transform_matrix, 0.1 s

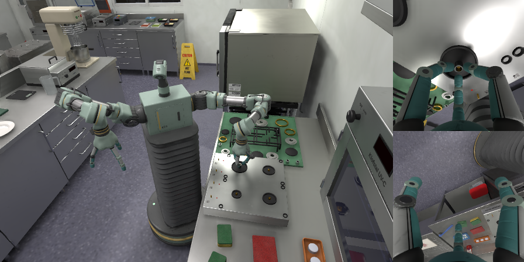R 416 -346 352, 0 0 -100, 0 100 0, 142, tips 0 -82 147, 71 41 147, -71 41 147. L 434 286 103, 0 0 -100, 66 -75 0, 21, tips 0 19 146, 16 -9 145, -16 -9 146. Base. Camera 1297 -248 1080, -76 26 -60, 35 93 -5
right matrix: -1.000 0.001 0.000 0.416 0.001 1.000 0.001 -0.346 0.000 0.001 -1.000 0.352; gripper: 0.142; thumb: 0.000 -0.082 0.147; index: 0.071 0.041 0.147; middle: -0.071 0.041 0.147
left matrix: 0.750 0.662 -0.001 0.434 0.662 -0.750 0.004 0.286 0.002 -0.003 -1.000 0.103; gripper: 0.021; thumb: 0.000 0.019 0.146; index: 0.016 -0.009 0.145; middle: -0.016 -0.009 0.146
base: 0.000 0.000 0.000

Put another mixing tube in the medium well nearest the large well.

right matrix: -1.000 0.001 0.001 0.416 0.001 1.000 0.001 -0.346 -0.001 0.001 -1.000 0.352
left matrix: 0.744 0.668 -0.002 0.438 0.668 -0.744 0.004 0.316 0.001 -0.004 -1.000 0.127; gripper: 0.034; thumb: 0.000 0.025 0.147; index: 0.022 -0.013 0.146; middle: -0.022 -0.012 0.147
